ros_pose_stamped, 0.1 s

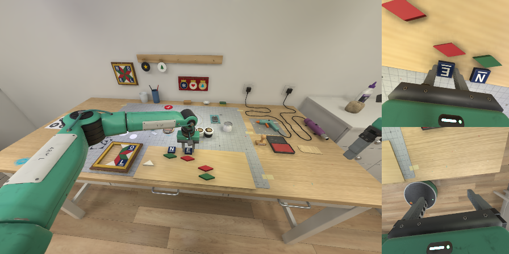R 408 -526 262, 0 0 -100, 0 -100 0, 110. L 625 31 28, 1 1 -100, 3 100 1, 41. Base. Camera 142 1 561, 79 3 -61, 3 -100 0
right_pose: {position: {x: 0.4083, y: -0.5256, z: 0.2622}, orientation: {x: 1.000, y: 0.000, z: -0.002, w: 0.001}}
right_gripper: {position: 0.1100}
left_pose: {position: {x: 0.6250, y: 0.0312, z: 0.0283}, orientation: {x: 0.016, y: 1.000, z: 0.003, w: 0.003}}
left_gripper: {position: 0.0409}
base: {forward: 0.0000, left: 0.0000, turn_left: 0.000}

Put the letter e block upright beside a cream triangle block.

right_pose: {position: {x: 0.4082, y: -0.5253, z: 0.2623}, orientation: {x: 1.000, y: 0.000, z: -0.002, w: 0.002}}
left_pose: {position: {x: 0.6250, y: 0.0303, z: 0.0343}, orientation: {x: 0.016, y: 1.000, z: 0.003, w: 0.003}}
left_gripper: {position: 0.0363}
base: {forward: -0.0001, left: 0.0001, turn_left: 0.000}
